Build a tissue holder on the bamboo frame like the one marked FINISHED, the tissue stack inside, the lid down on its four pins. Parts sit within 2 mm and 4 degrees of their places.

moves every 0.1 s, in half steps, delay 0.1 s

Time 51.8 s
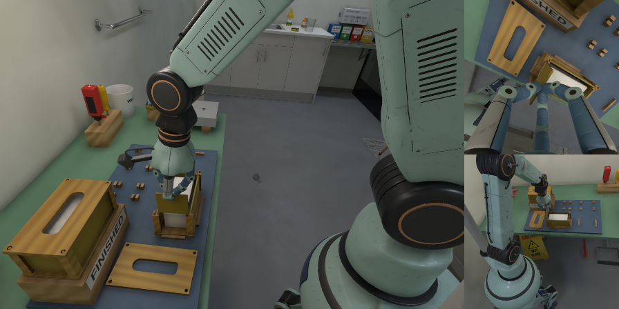C536 R473600347489599501504499600000t500491646i505505644m495505645e542479330

R500506500
R500508500
R500508500
R500506500
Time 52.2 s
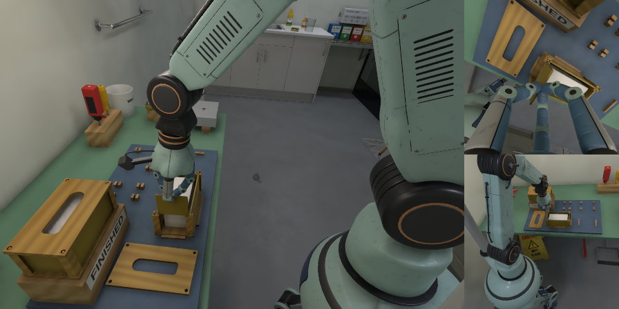C536 R473602347489599501504499600000t500491646i505505644m495505645e541479331

hold
hold
hold
R500506500
R500514500
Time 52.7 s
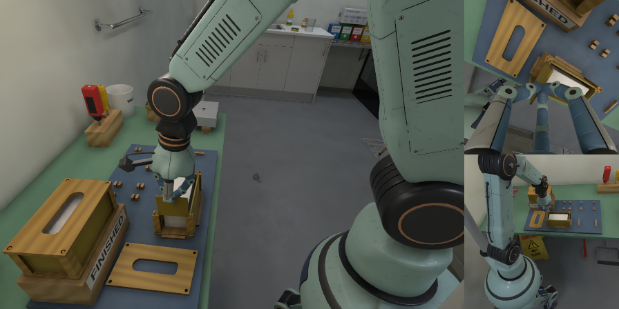C536 R473603347489599501504499600000t500491646i505505644m495505645e540479331

R500526500
R500536500
R500544500
R500542500
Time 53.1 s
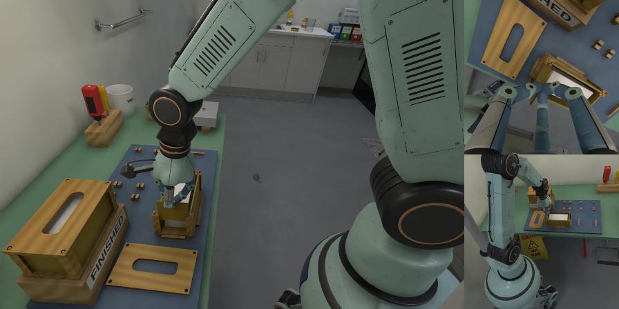C536 R473608347489599501503499600000t500491646i505505644m495505645e537481332

R500534500
R502524501
R502514501
R500508500
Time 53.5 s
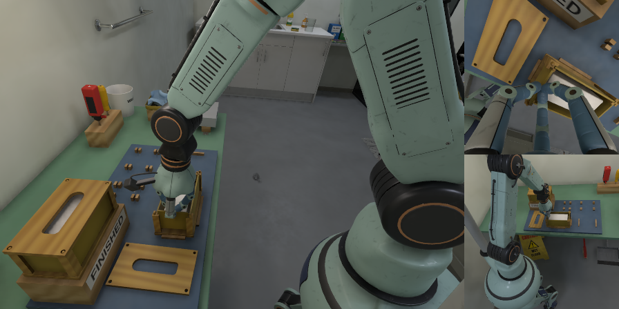C536 R473616347489599501503499600000t500491646i505505644m495505645e532485333

R500504500
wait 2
R500500500t500520487i478486482m523485480
Rt500507496i492495495m509494494
Rt500499500i501500500m499500500
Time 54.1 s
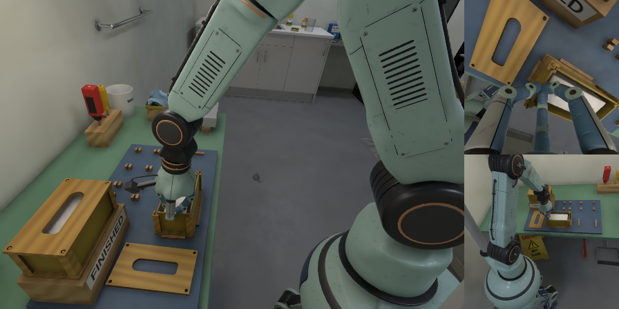C536 R473617347489599501503499600000t500491646i505505644m495505645e531485334

Rt500497500i503502500m497502500
Rt500496500i504502500m496502500
Rt500495500i505502501m494503501
Rt500495500i506502502m494502501
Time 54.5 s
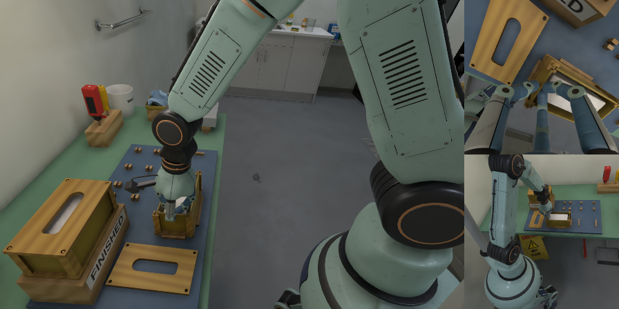C536 R473617347489599501503499600008t500486646i509507644m492507645e531485334

Rt500497500m495502501
R500498500i504501501
R500490500i502501501
R500480500m499500500
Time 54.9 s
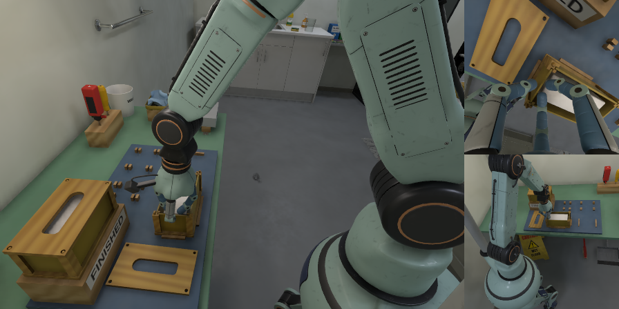C536 R473617347489599501503499600018t500483646i514508646m486509646e531485334

R500466500
R500458500
R500460500
R500468500
